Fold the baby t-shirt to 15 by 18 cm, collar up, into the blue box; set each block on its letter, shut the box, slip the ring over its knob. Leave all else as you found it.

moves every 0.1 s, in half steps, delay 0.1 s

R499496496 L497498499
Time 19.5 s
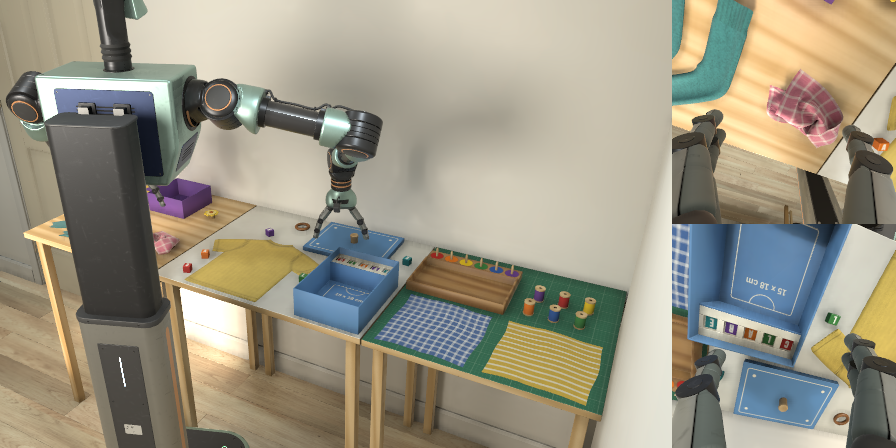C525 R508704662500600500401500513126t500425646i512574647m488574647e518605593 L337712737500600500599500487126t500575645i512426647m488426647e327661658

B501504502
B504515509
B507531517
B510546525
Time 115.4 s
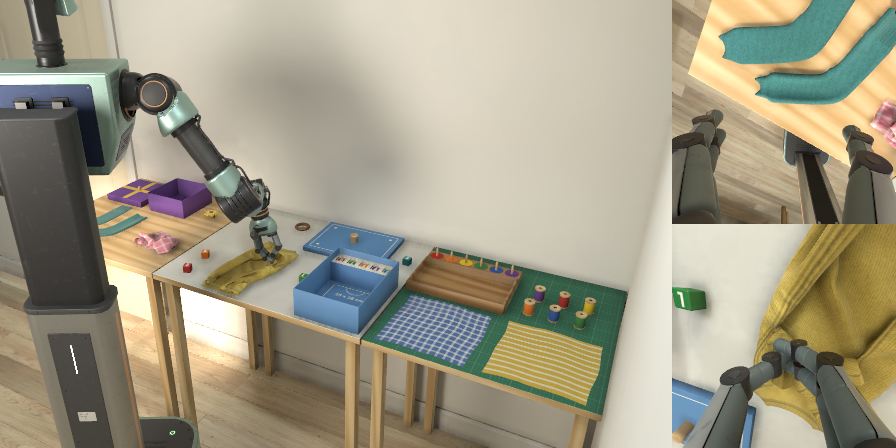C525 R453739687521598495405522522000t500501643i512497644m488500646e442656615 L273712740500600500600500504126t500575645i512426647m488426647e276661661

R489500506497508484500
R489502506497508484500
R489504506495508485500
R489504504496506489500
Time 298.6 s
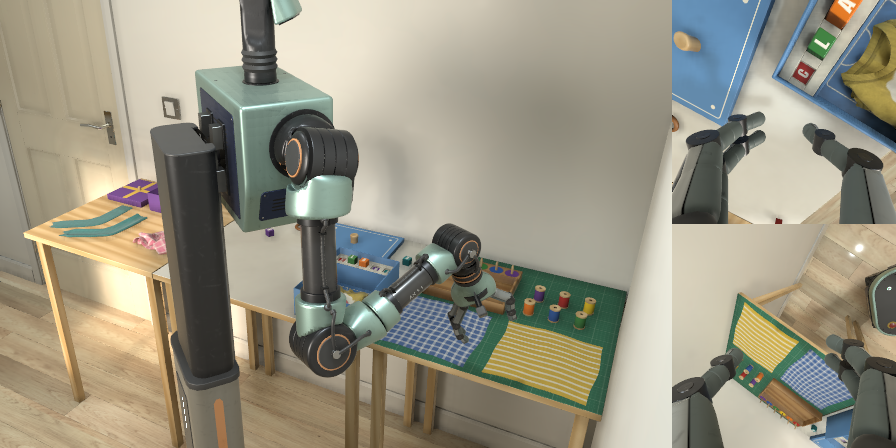C525 R585686521539590518409540494091t500445646i512554647m488554647e500660470 L493714676500599514501514401041t500530645i512471646m488472647e421644639

L436502518498460501500
L440504515498462501500
L441506514498462501500
L445506511498462501500
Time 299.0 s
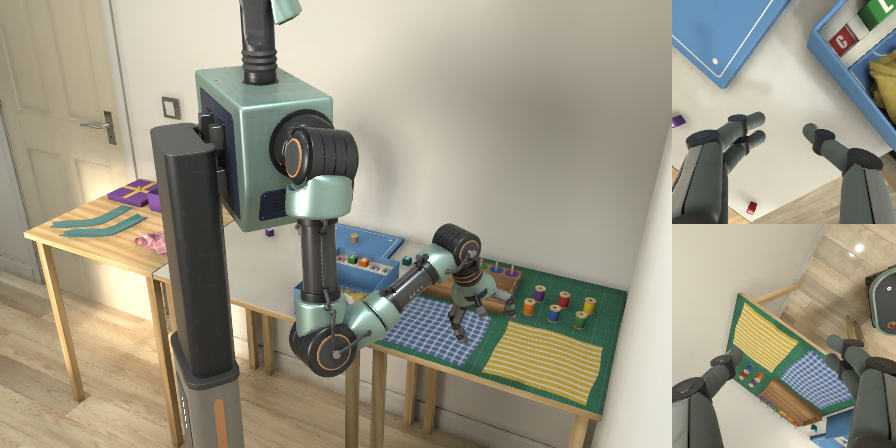C525 R585686521539590518409540494091t500445646i512554647m488554647e500660470 L480715680496599512528512405041t500530645i512471646m488472647e412634646

L446506509498462501500
L448508508497462499500
L447510506497462499500
L447510506498462501500
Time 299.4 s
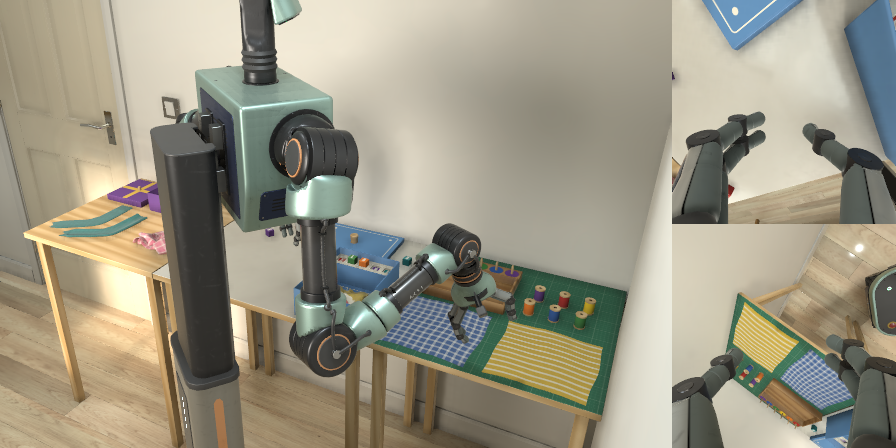C525 R585686521539590518409540494091t500445646i512554647m488554647e500660470 L469718682494599508553510416041t500530645i512471646m488472647e407624651

L449508505498462501500
L451508505498462501500
L450508503496460501500
L449510501496460501500
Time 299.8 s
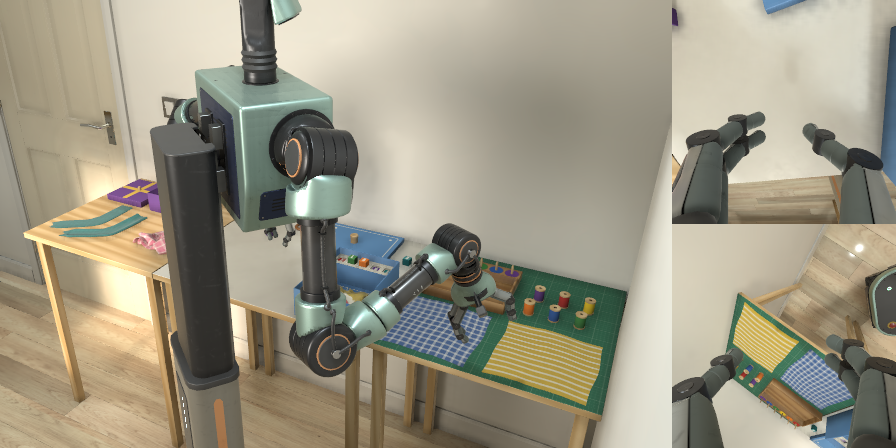C525 R585686521539590518409540494091t500445646i512554647m488554647e500660470 L458720684491600504574510434041t500530645i512471646m488472647e405616655

L450508503498462501500
L450508503498462501500
L450506503499462503500
L451506498499462503500
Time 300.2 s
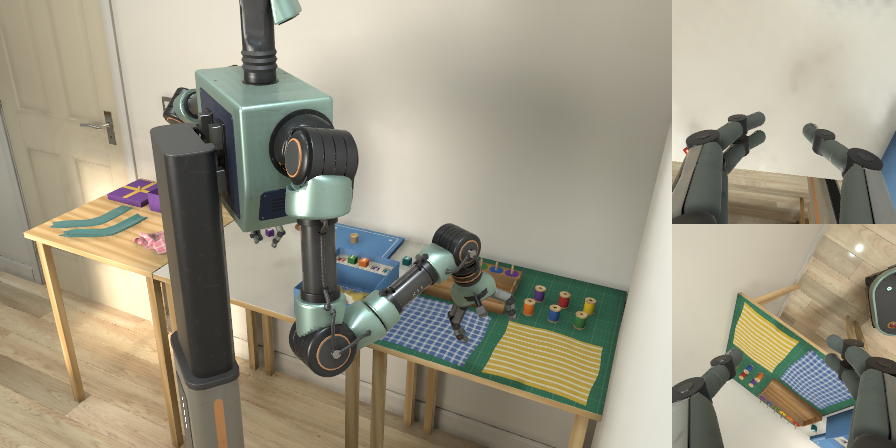C525 R585686521539590518409540494091t500445646i512554647m488554647e500660470 L448722684490600500590509456041t500530645i512471646m488472647e404609657

L450506497499460503500
L452508496499462503500
L454508495499462503500
L454506495499462503500
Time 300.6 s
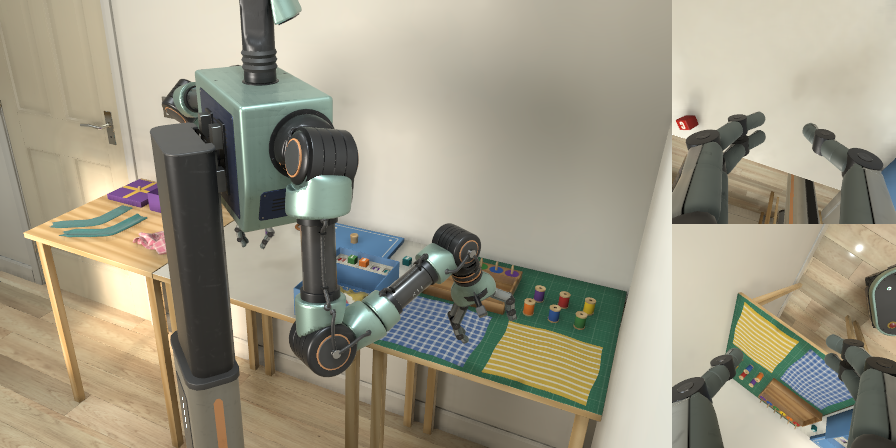C525 R585686521539590518409540494091t500445646i512554647m488554647e500660470 L438724684489599496598510482041t500530645i512471646m488472647e403604659

L451506494499460503500
L451508492499462503500
L452508491498462501500
L455506493498462501500
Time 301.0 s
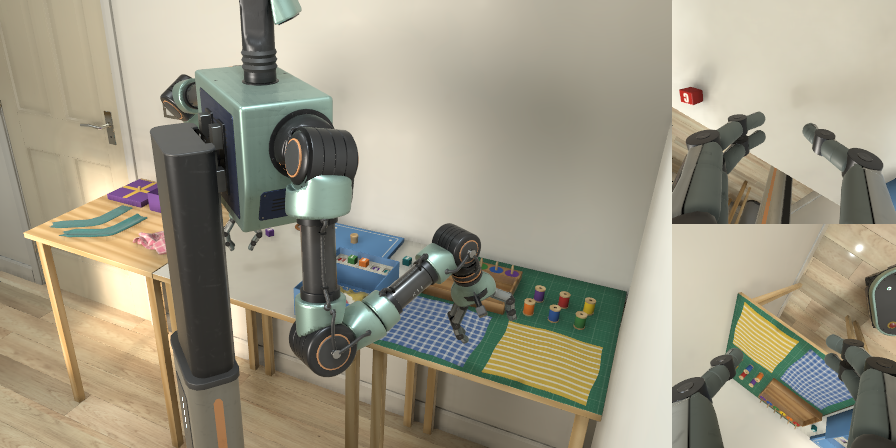C525 R585686521539590518409540494091t500445646i512554647m488554647e500660470 L429726683489599492599512510041t500530645i512471646m488472647e403601660

L455506493499462503500
L454506491499462503500
L454508491499462503500
L455506493499462503500
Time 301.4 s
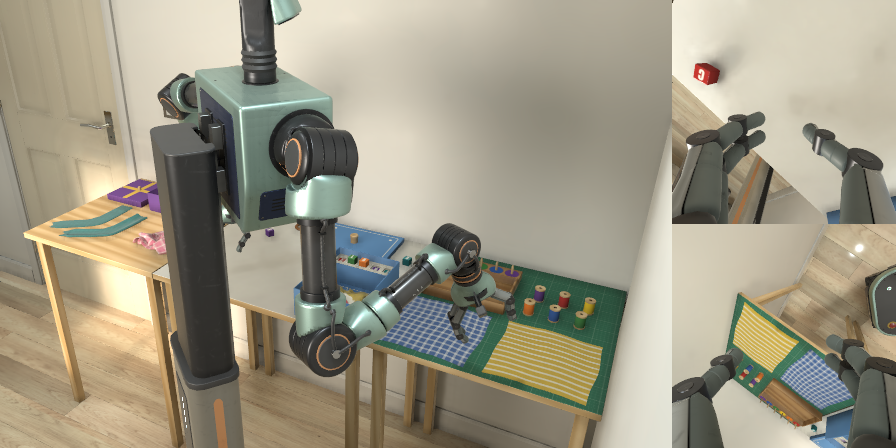C525 R585686521539590518409540494091t500445646i512554647m488554647e500660470 L421728682491599488594513533041t500530645i512471646m488472647e401600659

L456506495497460503500
L456506496497460503500
L458506496499462503500
L459506498499462503500
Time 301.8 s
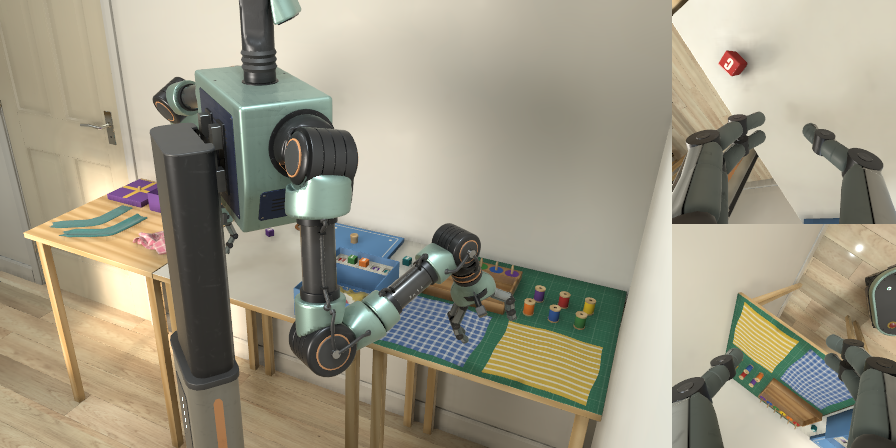C525 R585686521539590518409540494091t500445646i512554647m488554647e500660470 L410730681493598484578516560041t500530645i512471646m488472647e399602656

L460506500498462501500
L461506499498462501500
L460504500500462500500
L460504500500462500500
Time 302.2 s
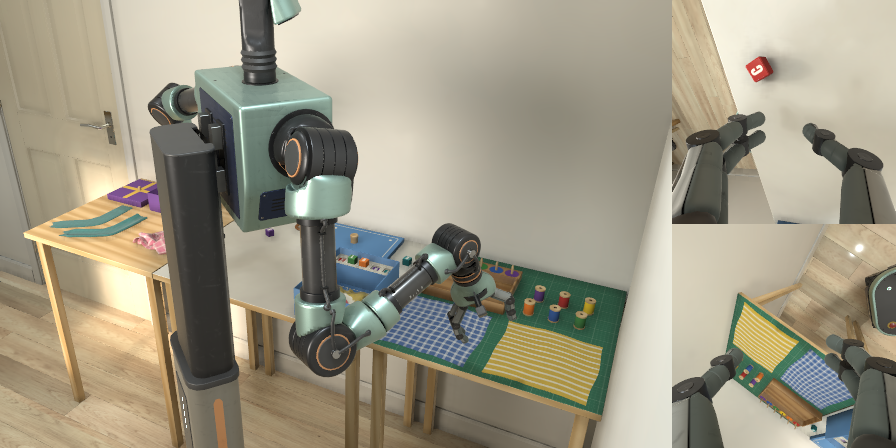C525 R585686521539590518409540494091t500445646i512554647m488554647e500660470 L402731681497598481559517579041t500530645i512471646m488472647e396605653

L462504501498464501500
L466504499499466503500
L470502500499470503500
L470502500498472501500
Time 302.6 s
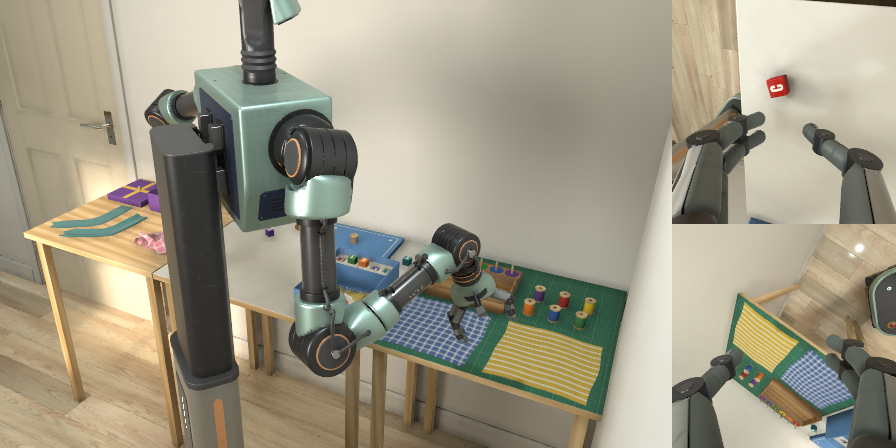C525 R585686521539590518409540494091t500445646i512554647m488554647e500660470 L395732681501598480536518591041t500530645i512471646m488472647e394608649

L475502502500476500500
L477502500500476500500
L483502500501480502500
L485500499501484502500
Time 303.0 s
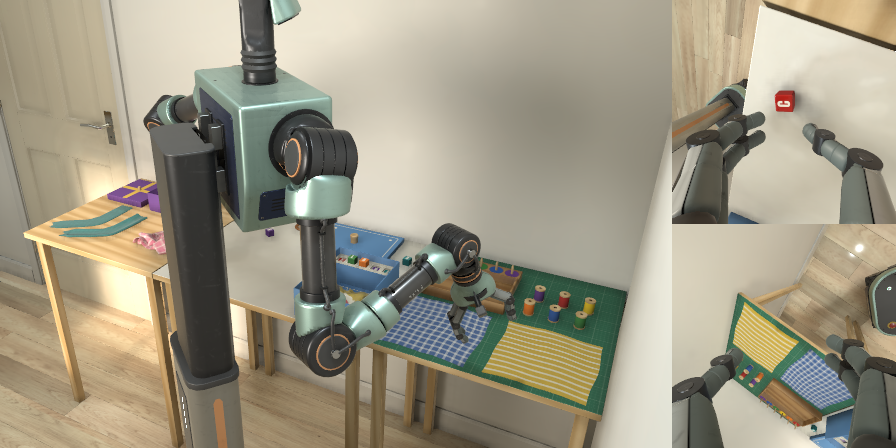C525 R585686521539590518409540494091t500445646i512554647m488554647e500660470 L390733682505598480520519596041t500530645i512471646m488472647e394612647

L485500499500486500500
L489500500500488500500
L496500499
hold
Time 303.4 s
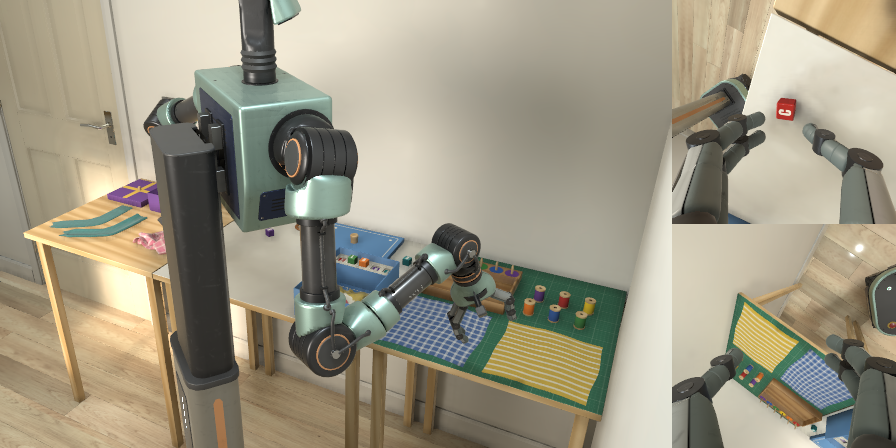C525 R585686521539590518409540494091t500445646i512554647m488554647e500660470 L387734682507598480511519598041t500530645i512471646m488472647e394614646

hold
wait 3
L501496497
hold
hold
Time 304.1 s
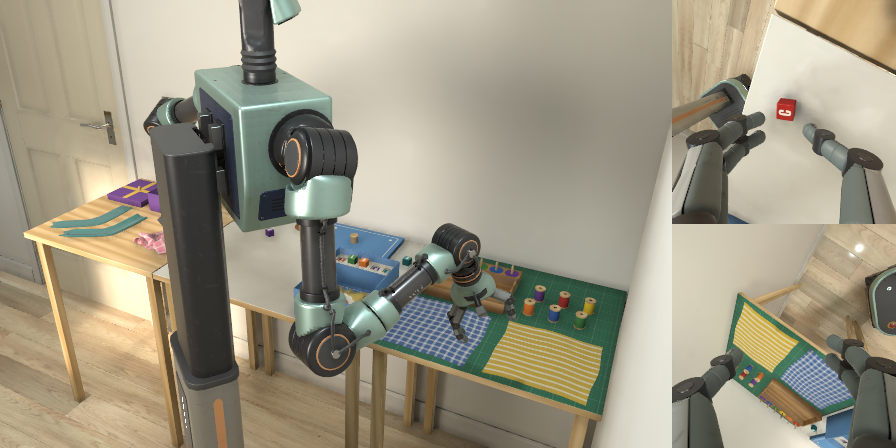C525 R585686521539590518409540494091t500445646i512554647m488554647e500660470 L387734682506598480511519598041t500530645i512471646m488472647e394614646

hold
L496504499
L491512499
L489518498
L490520495500502500500
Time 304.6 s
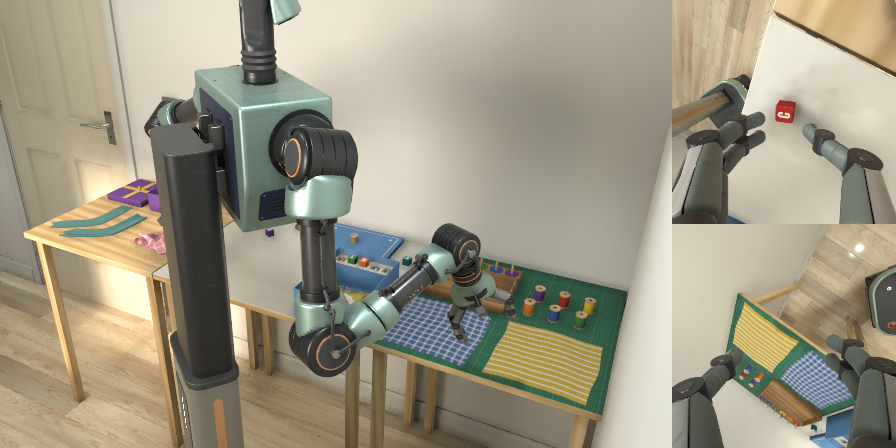C525 R585686521539590518409540494091t500445646i512554647m488554647e500660470 L386735682506598480511519598041t500530645i512471646m488472647e394616645

L492522496
L496524495
L501522496
L503518497
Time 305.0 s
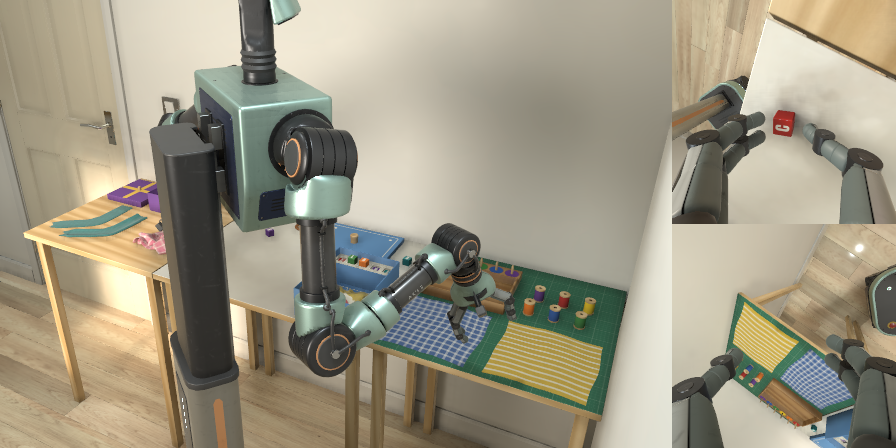C525 R585686521539590518409540494091t500445646i512554647m488554647e500660470 L385740682507598480512519597041t500530645i512471646m488472647e398624643

hold
hold
L499498496
hold
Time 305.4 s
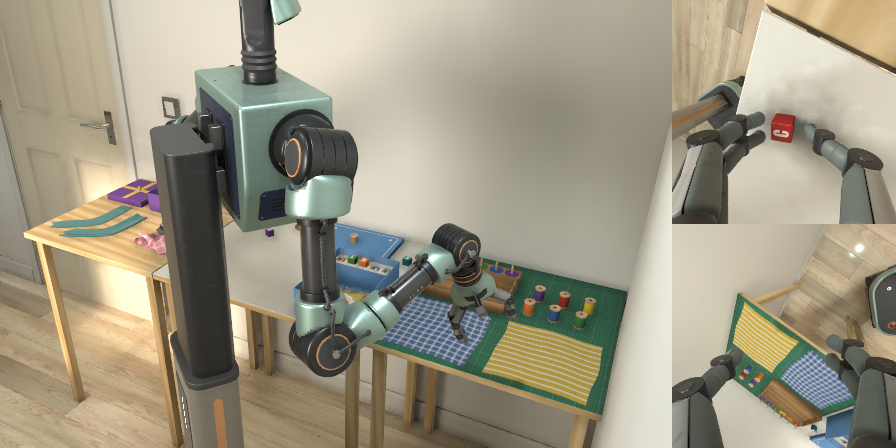C525 R585686521539590518409540494091t500445646i512554647m488554647e500660470 L385742682506598480512519597041t500530645i512471646m488472647e400627642

hold
hold
Lt500495500i500504500m500506500
hold
Lt500495500i500504500
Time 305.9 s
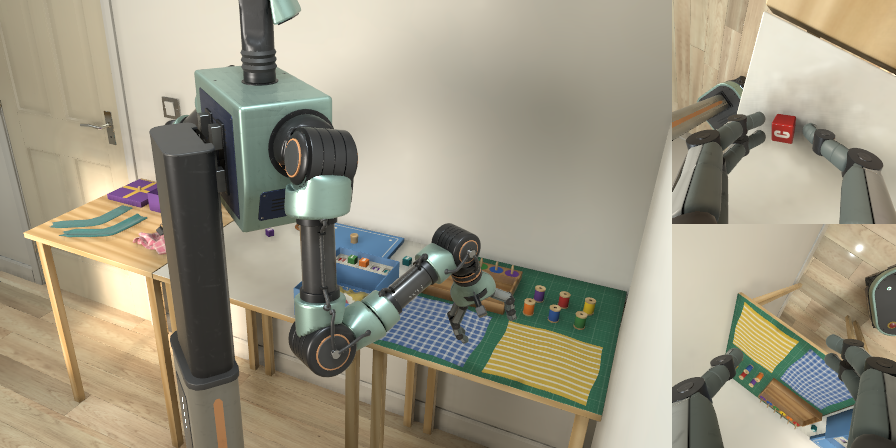C525 R585686521539590518409540494091t500445646i512554647m488554647e500660470 L385743681506598480512519597039t500529645i512472646m488473647e400627642

Lt500495500i500504500m500506500
Lt500495500i500504500m500506500
Lt500495500i500504500m500506500
Lt500495500i500504500m500506500
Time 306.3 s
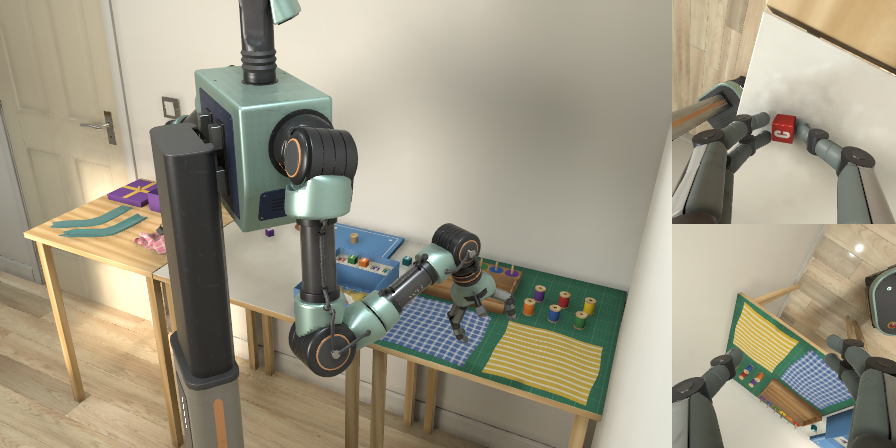C525 R585686521539590518409540494091t500445646i512554647m488554647e500660470 L385743681506598480512519597026t500522645i512477646m488480647e400627642

Lt500501500i500504500m500501499
Lt500501500i500504500m500500499
Lt500497499i500501500m500504499
Lt500491497i500502499m500507498
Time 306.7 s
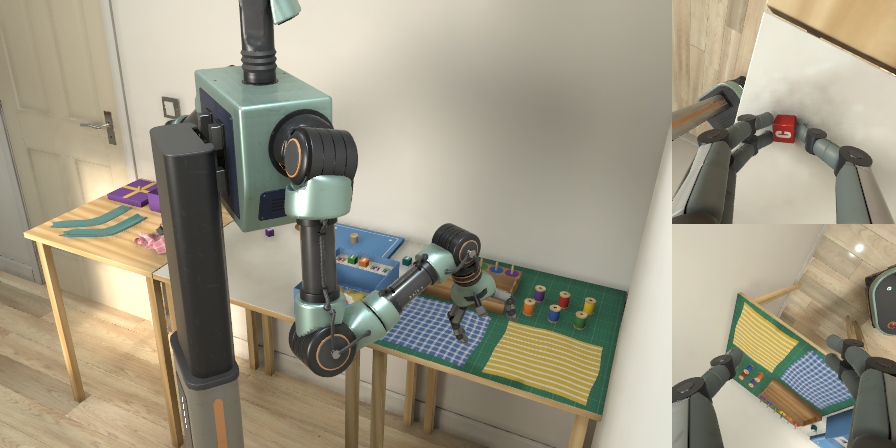C525 R585686521539590518409540494091t500445646i512554647m488554647e500660470 L385742681506598480512519597023t500521646i512481646m488482647e400627642

Lt500487496i500505498m500510497
Li500507498m500510497
Li500507498
hold
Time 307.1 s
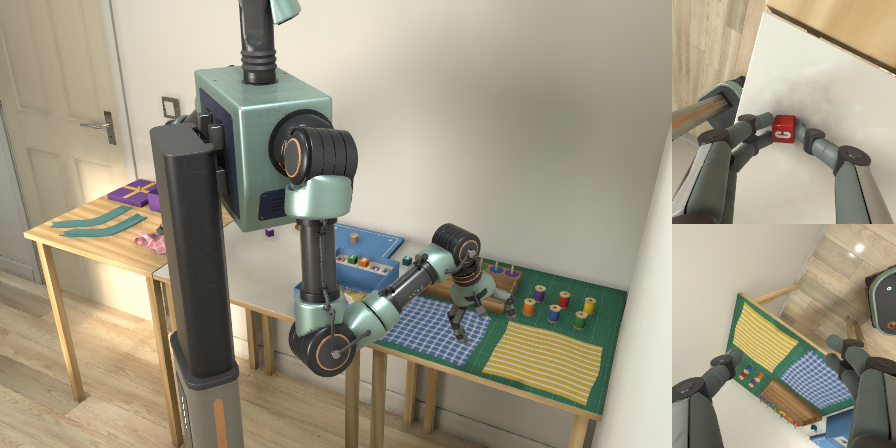C525 R585686521539590518409540494091t500445646i512554647m488554647e500660470 L385743681506598480512519597020t500519645i512481646m488483647e400627642

hold
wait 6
L503488501500502500500
L506478500500504500500
L506470500500508500500
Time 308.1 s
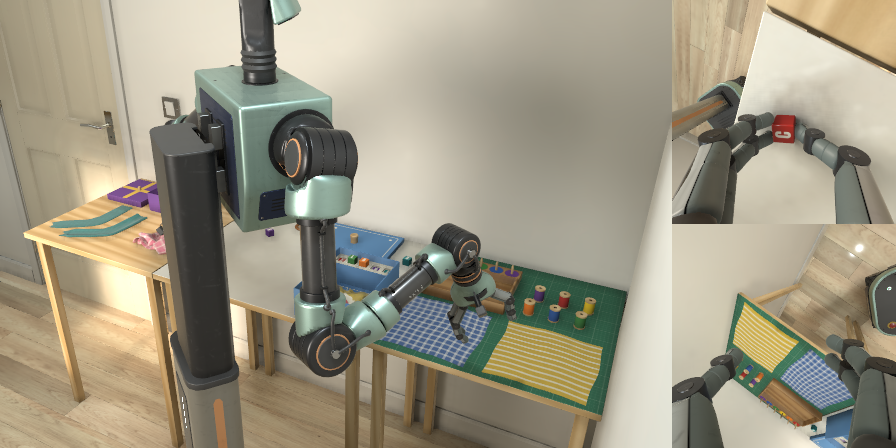C525 R585686521539590518409540494091t500445646i512554647m488554647e500660470 L385742682506598480512519597020t500519645i512481646m488483647e400626642

L509470497500510500500
L515474495500514500500
L520480495500518500500
L523482498500522500500
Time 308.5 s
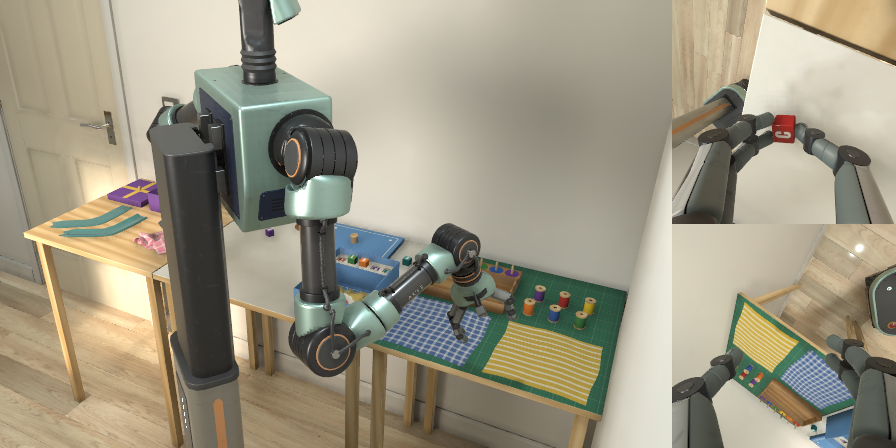C525 R585686521539590518409540494091t500445646i512554647m488554647e500660470 L387737681504598480519519596020t500519645i512481646m488483647e395617644

L527482499500526500500
L534484499500530500500
L539486497499532498500
L544486497500534500500
